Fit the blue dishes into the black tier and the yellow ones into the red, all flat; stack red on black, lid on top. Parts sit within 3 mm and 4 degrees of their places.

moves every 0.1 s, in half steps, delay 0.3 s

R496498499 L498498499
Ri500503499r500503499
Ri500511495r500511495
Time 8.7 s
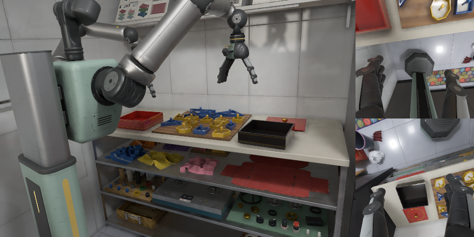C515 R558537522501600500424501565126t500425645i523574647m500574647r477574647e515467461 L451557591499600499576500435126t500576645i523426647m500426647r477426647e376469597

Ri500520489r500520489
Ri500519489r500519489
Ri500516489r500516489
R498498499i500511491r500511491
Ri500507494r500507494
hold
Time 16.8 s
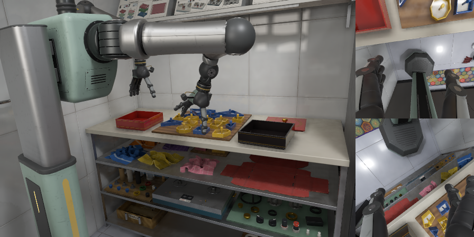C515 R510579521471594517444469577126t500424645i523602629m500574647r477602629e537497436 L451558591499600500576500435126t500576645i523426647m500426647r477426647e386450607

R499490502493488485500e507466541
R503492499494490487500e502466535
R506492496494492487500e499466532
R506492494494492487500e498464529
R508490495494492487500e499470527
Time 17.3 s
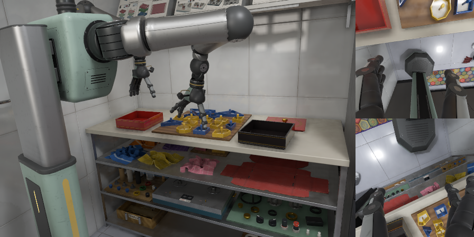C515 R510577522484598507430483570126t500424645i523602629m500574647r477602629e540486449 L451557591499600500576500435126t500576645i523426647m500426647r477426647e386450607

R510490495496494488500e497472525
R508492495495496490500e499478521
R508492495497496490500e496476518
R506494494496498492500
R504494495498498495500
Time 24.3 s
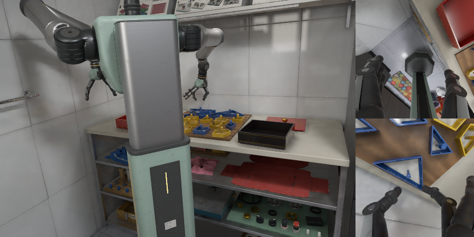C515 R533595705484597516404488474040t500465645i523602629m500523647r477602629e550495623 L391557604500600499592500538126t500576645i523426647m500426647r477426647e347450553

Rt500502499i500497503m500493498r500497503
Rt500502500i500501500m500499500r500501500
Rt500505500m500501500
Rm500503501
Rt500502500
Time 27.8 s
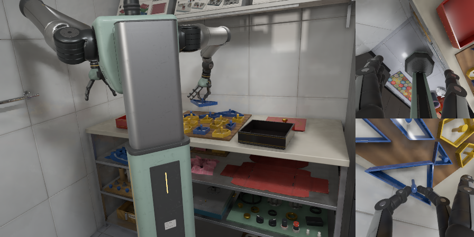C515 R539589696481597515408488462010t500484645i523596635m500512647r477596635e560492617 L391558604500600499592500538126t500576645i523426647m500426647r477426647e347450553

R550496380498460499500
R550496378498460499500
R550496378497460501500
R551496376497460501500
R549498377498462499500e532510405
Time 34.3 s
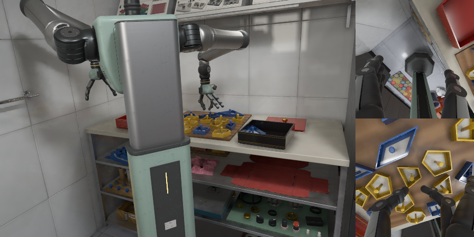C515 R538595650502600492571492430025t500478645i523603629m500520646r477603629e579499599 L391557604500600499592500538126t500576645i523426647m500426647r477426647e347450553

R439504586502480494500e383472577
R449510575502482494500e389490560
R465518551503488497500
R480528527
R493518508
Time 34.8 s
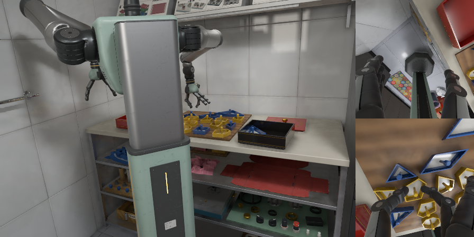C515 R519597678510599493585488448025t500478645i523603629m500520646r477603629e545494626 L391557604500600499592500538126t500576645i523426647m500426647r477426647e347450553

hold
hold
hold
hold
R499498497
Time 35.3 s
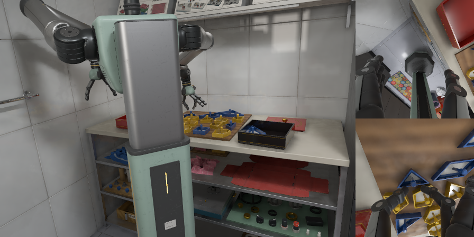C515 R516601682510599494586488450025t500478645i523603629m500520646r477603629e539497628 L391557604500600499592500538126t500576645i523426647m500426647r477426647e347450553

R501506498
R501518498
R501526498t500502499
R498526499t500505499i500498502m500495499r500498502
R499518497t500502500i500500501m500499500r500500501
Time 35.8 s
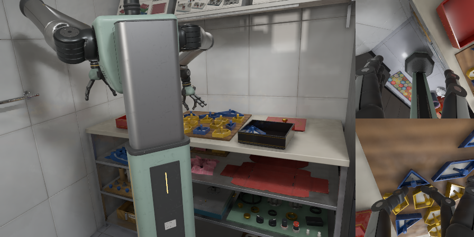C515 R516602682510599494585488450025t500478645i523603629m500520646r477603629e538497628 L391557604500600499592500538126t500576645i523426647m500426647r477426647e347450553

Rt500505500m500496500
Rt500505500m500496501
Rt500505500
Rt500505500i500501499m500495500r500501499
Rt500505500m500494500
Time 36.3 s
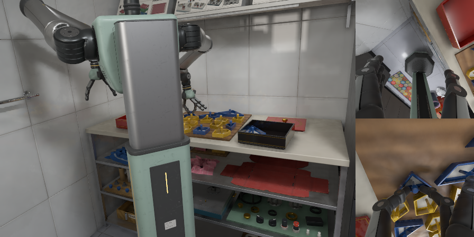C515 R516607682511599494586488450017t500482645i523602630m500517646r477602630e537500628 L391557604500600499592500538126t500576645i523426647m500426647r477426647e347450553

Rt500501499m500497499
Rt500503498i500499500m500493497r500499500
R499484497i500497502r500497502
R499462497t500506498i500497503m500493497r500497503
R502436494500504500500i500499501r500499501
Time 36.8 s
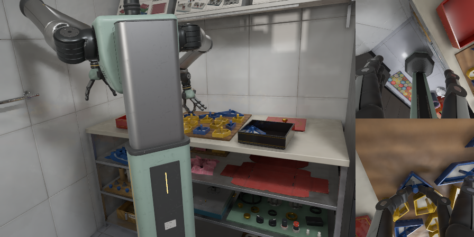C515 R516607682510599494586488450011t500485645i523601631m500514647r477601631e537500628 L391557604500600499592500538126t500576645i523426647m500426647r477426647e347450553

R506420489498510499500
R521426476498526499500t500505499i500499501m500493498r500499501e529456489 Le503502503
R542452454500548500500e554464475
R559476436501564498500e575482463
R566488430500568500500e580490455
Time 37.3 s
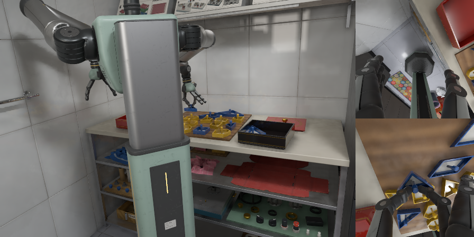C515 R517593681510599493582488445010t500486645i523596635m500513647r477596635e541494627 L391557604500600499592500538126t500576645i523426647m500426647r477426647e347450553

R566494428498568499500e577498451
R561494431498568499500
R561496431500568500500
R564498429500566500500
R564496429500566500500
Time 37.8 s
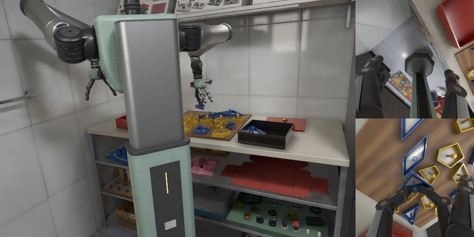C515 R534589664505599489536488408010t500486645i523595636m500514647r477595636e562488616 L392557604500600499592500538126t500576645i523426647m500426647r477426647e348449553

R564496429498568499500
R564496429498568499500
R564496429500568500500
R564496429500568500500
R564498428500568500500
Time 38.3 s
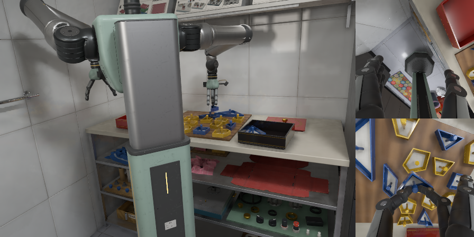C515 R553589643496599488467487406010t500486645i523595636m500514647r477595636e585493591 L391557604500600499592500538126t500576645i523426647m500426647r477426647e347449554

R562498429500566500500
R562498429500566500500e525490407 Le504502501
R562498429500566500500e519468411
R564496429498566499500e513460417
R563494431500568500500e507462415
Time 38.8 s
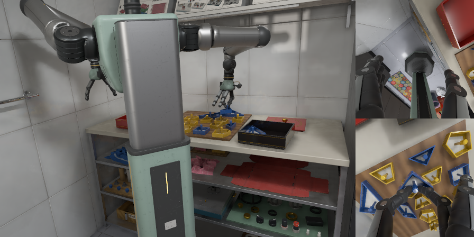C515 R569589627490599493421487440010t500486645i523595636m500514647r477595636e595497568 L391557604500600499592500538126t500576645i523426647m500426647r477426647e347449554

R564496429500568500500
R564498428500566500500
R564498428502568501500
R563498427503568499500e486500414
R561500431501566498500e485508424
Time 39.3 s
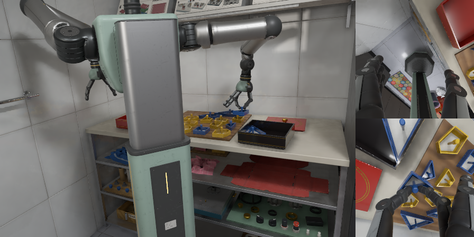C515 R587589608487599499401487499010t500486645i523595636m500514647r477595636e598488544 L391557604500600499592500538126t500576645i523426647m500426647r477426647e348449554

R555504437500556500500e484512437
R541512451500536500500
R524512470500516500500
R510504489501506498500
hold
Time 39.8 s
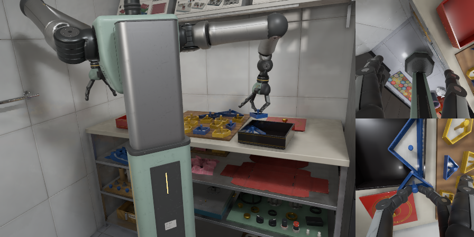C515 R603590591489599507417487554010t500486645i523595636m500514647r477595636e595488522 L391558604500600499592500538126t500576645i523426647m500426647r477426647e348450554

hold
hold
R498502495498502499500
R498508493497504497500
R499520496497504497500
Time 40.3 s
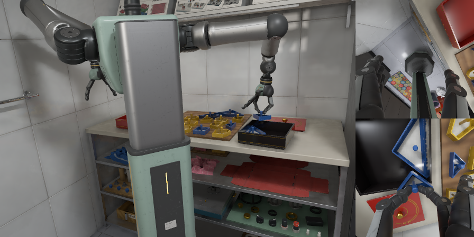C515 R605591589490599508419487558010t500486645i523595636m500514647r477595636e594489519 L391557604500600499592500538126t500576645i523426647m500426647r477426647e348450553

R501530498
R502536501
R503538503
R502536501
R499532497
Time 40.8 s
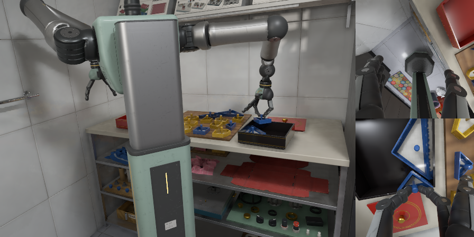C515 R605598588492599506421490560010t500486645i523595636m500514647r477595636e595491522 L391557604500600499592500538126t500576645i523426647m500426647r477426647e348450553

R498526499e502522507
R497520501e502518507
R497512501
hold
hold
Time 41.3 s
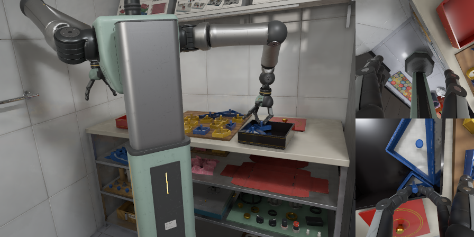C515 R606607589492599506421490560010t500486645i523595636m500514647r477595636e595495524 L391557604500600499592500538126t500576645i523426647m500426647r477426647e348450553

hold
R497498497
R497500497t500504498m500495498
R499502497t500501499m500498499
Rt500499500m500501500
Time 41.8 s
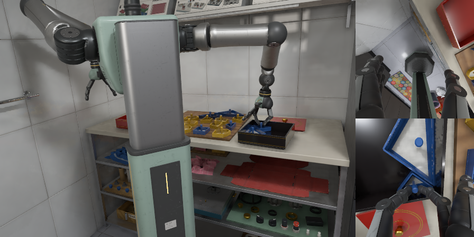C515 R605608589492599506421490560010t500486645i523595636m500514647r477595636e596496525 L391557604500600499592500538126t500576645i523426647m500426647r477426647e348450553

hold
R499490497t500499500m500501500
R499472497t500499500m500501500
R497452501t500497500m500503500
R491444524500494500500t500493500i500502498m500506500r500502498
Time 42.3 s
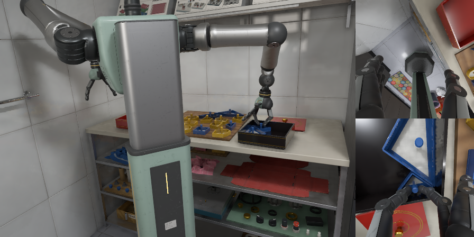C515 R605608589492599506421490560012t500485645i523595636m500515647r477595636e596496525 L391557604500600499592500538126t500576645i523426647m500426647r477426647e348450553

R483446553500486500500t500494500i500505496m500504500r500505496
R474464589500480500500i500504496m500502499r500504496e517500572
R469484610499476502500e516510602
R467496622499474502500i500505496r500505496e512510621
R466498624500474500500r500505496e499508625
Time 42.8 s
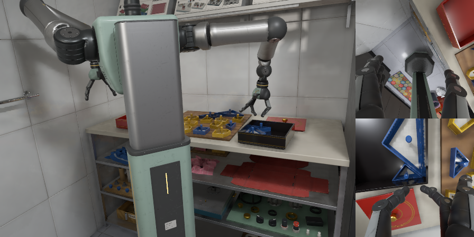C515 R603596597492599506417490554023t500479645i523596635m500520647r477596635e596491527 L391557604500600499592500538126t500576645i523426647m500426647r477426647e348450553

R464498623502474501500i500503497e491510624
R463498621502474501500
R465498621500474500500
R467498622500474500500
R465500619502474501500
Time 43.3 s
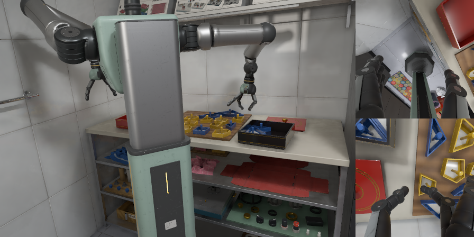C515 R593595635489599503405489530024t500478645i523602630m500520646r477603629e596494565 L391558604500600499592500538126t500576645i523426647m500426647r477426647e348450553

R467500616503476499500
R471506604503478499500e424514617
R474510589502480501500e414516607
R481516563503488499500e427520580
R488526534501496498500e445524552
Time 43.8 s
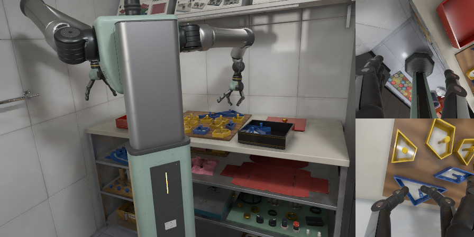C515 R584596667488599500401488507024t500478645i523602629m500520646r477603629e579498599 L391557604500600499592500538126t500576645i523426647m500426647r477426647e348450553

R496516511
R499502502
R501496496
hold
hold
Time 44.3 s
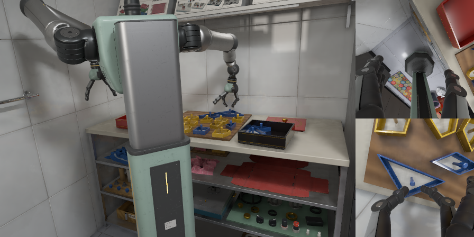C515 R581600677488599500401488501024t500478645i523602629m500520646r477603629e568501611 L391558604500600499592500538126t500576645i523426647m500426647r477426647e348450553

hold
R498512493
R499528491t500502499m500499500
R498530493t500504499i500500501m500497499r500499501
R499522496t500505498i500498502m500495498r500497503
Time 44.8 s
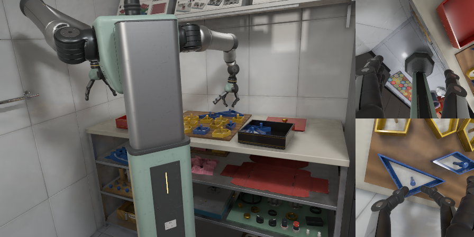C515 R581601677488599500401488501024t500478645i523602629m500520646r477603629e568501611 L391557604500600499592500538126t500576645i523426647m500426647r477426647e348450553

R499512497t500501500i500500501m500500501r500500499
R497502497500498500500t500503499i500498502m500496499r500499501
Rt500499501i500501499m500502501r500502498
Rt500500501m500500501
Rt500503501m500497501
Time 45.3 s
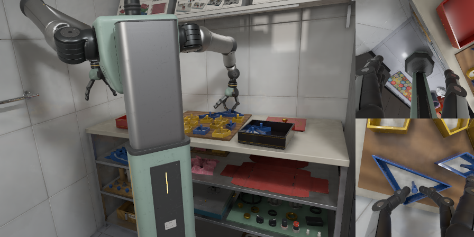C515 R581607677488599500401488501018t500481644i523602630m500517646r477601631e566505612 L391557604500600499592500538126t500576645i523426647m500426647r477426647e348450553

Rt500505500
Rt500505500m500495500
Rt500501500m500495500
Rt500502499m500498499
Rt500505498i500497503m500494497r500501499
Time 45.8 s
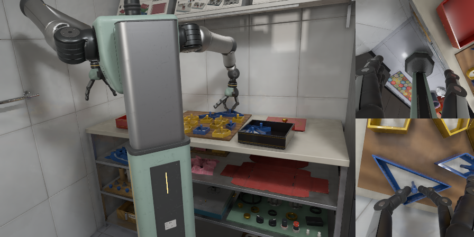C515 R581607677488599500401488501012t500484645i523602629m500514647r477600632e566505612 L391557604500600499592500538126t500576645i523426647m500426647r477426647e348449553

Ri500495505r500499501
R499494496i500494505r500498502
R499476496i500495504r500497502
R499456497
R499434497r500498501
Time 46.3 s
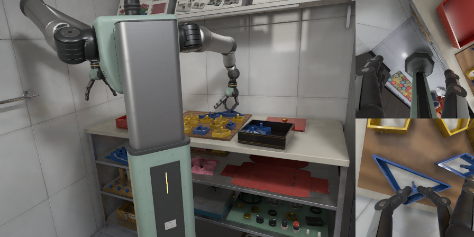C515 R581607677488599500401488501010t500485645i523600632m500513646r477598633e566505612 L391557604500600499592500538126t500576645i523426647m500426647r477426647e348450553

R497424497i500502499r500496503
R497432497r500494504
R497448497
R497472497
hold
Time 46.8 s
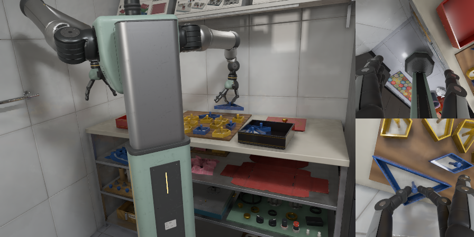C515 R581593677488599500401488501010t500485645i523593637m500513646r477593637e570499609 L391557604500600499592500538126t500576645i523426647m500426647r477426647e348449553

R499496496
Ri500499501
hold
hold
Ri500500499
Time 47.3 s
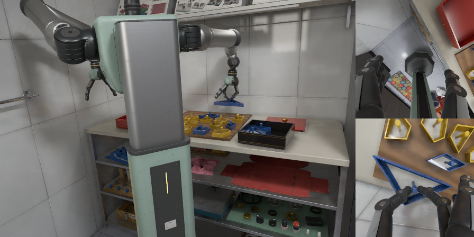C515 R581589677488599500401488501010t500485645i523595636m500513646r477589639e571496609 L391557604500600499592500538126t500576645i523426647m500426647r477426647e348450553

R497494497
hold
hold
hold
hold
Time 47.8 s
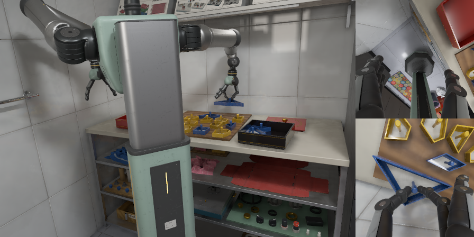C515 R581588677488599500401488501010t500485645i523591638m500513646r477589639e571496608 L391557604500600499592500538126t500576645i523426647m500426647r477426647e348450553

hold
B500502500
B500503500
B500504500
B500505500
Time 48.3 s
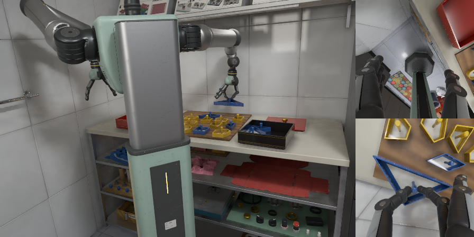C515 R581588677488599500401488501010t500485645i523590639m500513646r477589639e571496608 L391557604500600499592500538126t500576645i523426647m500426647r477426647e348450553

B500506500
B501506500
B501507499
B500508499
B500508500
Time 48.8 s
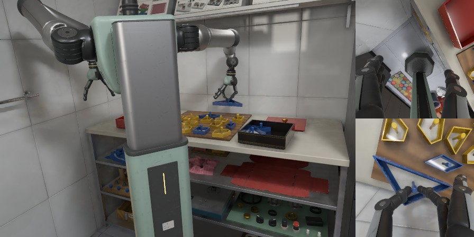C515 R579588676488599500401488501010t500485645i523590639m500513646r477589639e569496607 L389557603500600499592500538126t500576645i523426647m500426647r477426647e345450552

B500509500
R498496495 B501510499
B501510499
B500510500
B500510500
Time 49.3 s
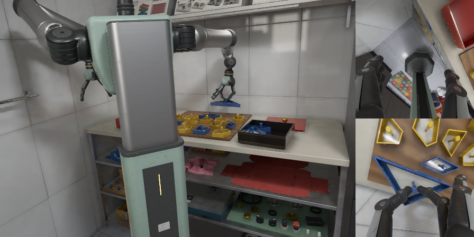C515 R575588674488599500401488501010t500485645i523590639m500513646r477589639e565496606 L385557602500600499592500538126t500576645i523426647m500426647r477426647e341449551

B501510499
B501511499
B500511500
B500511500
B500510500
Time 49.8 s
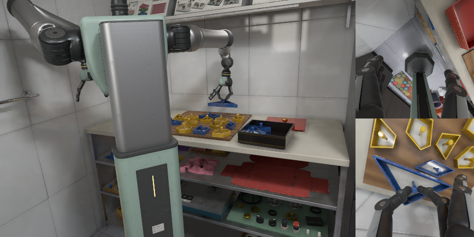C515 R570589672488599500401488501010t500485645i523590639m500513646r477589639e560496604 L380557600500600499593500538126t500576645i523426647m500426647r477426647e336450550

B501510499
B501510499
B500509499
B500508500
B500508500
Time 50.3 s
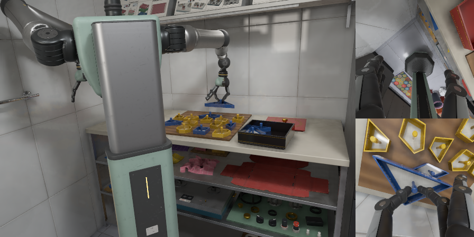C515 R565588669488599500401488501010t500485645i523590639m500513646r477589639e555496602 L374557598500600499593500538126t500576645i523426647m500426647r477426647e331450548

B500508500
B500507500
B501506500
B501505499
B500505499
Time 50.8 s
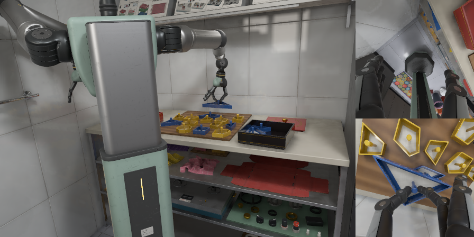C515 R560588668488599500401488501010t500485645i523590639m500513646r477589639e550496599 L370557596500600499593500538126t500576645i523426647m500426647r477426647e326449546

B500504500
B500503500
hold
hold
hold
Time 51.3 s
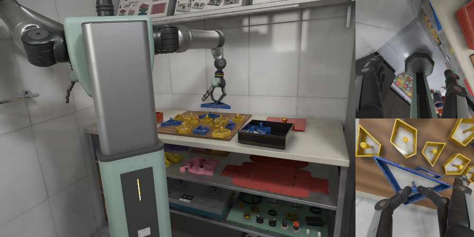C515 R558589667488599500401488501010t500485645i523590639m500513646r477589639e548496599 L368557596500600499593500537126t500576645i523426647m500426647r477426647e324450546

hold
hold
hold
hold
hold
